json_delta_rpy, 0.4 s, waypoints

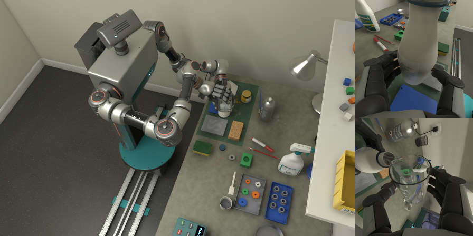R 564 43 280, 84 8 -54, 55 -8 83, 64, tips 0 -44 145, 23 35 147, 0 37 147, -23 35 147. L 551 104 127, 42 -80 -43, -88 -47 -1, 59, tips 0 42 145, 23 -32 146, 0 -35 146, -23 -34 147. Base. Camera 838 -830 1551, -29 46 -84, 90 42 -9

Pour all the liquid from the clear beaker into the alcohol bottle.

{"right": {"position": {"x": -0.7, "y": 0.6, "z": 2.3}, "rotation": {"roll": -2.0, "pitch": -0.6, "yaw": 0.0}, "grip": 0.39, "thumb": {"thumb_x": 0.0, "thumb_y": 23.3, "thumb_z": -3.9}, "index": {"index_x": 0.0, "index_y": -12.5, "index_z": -1.9}, "middle": {"middle_x": 0.0, "middle_y": -13.6, "middle_z": -2.0}, "ring": {"ring_x": 0.0, "ring_y": -11.9, "ring_z": -1.9}}, "left": {"position": {"x": -0.3, "y": 0.1, "z": 0.4}, "grip": 0.35, "thumb": {"thumb_x": 0.0, "thumb_y": -23.7, "thumb_z": -4.0}, "index": {"index_x": 0.0, "index_y": 12.5, "index_z": -2.5}, "middle": {"middle_x": 0.0, "middle_y": 13.4, "middle_z": -2.2}, "ring": {"ring_x": 0.0, "ring_y": 13.4, "ring_z": -2.3}}, "base": {"forward": -0.1, "left": 0.1, "turn_left": 0.0}}
